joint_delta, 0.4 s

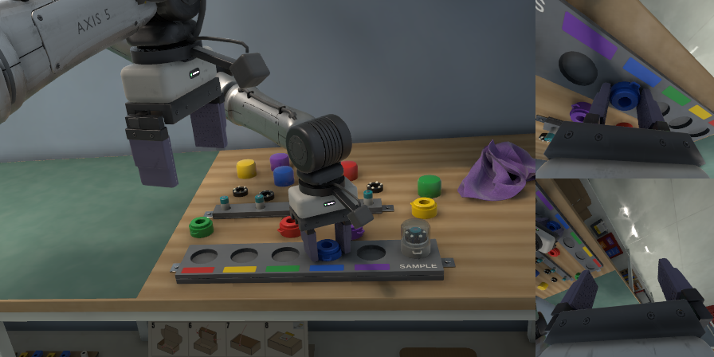R joints 79 11 -83 101 80 -97 89, 446 50 292, 0 0 -100, 0 -100 0, 94. L joints 31 41 -48 88 50 -85 -17, 497 309 33, 0 0 -100, -77 -64 0, 43. Torso joints 461. Base. Camera 772 -411 500, -41 82 -41, 91 40 -11

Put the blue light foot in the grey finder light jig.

L500500500500500500500511
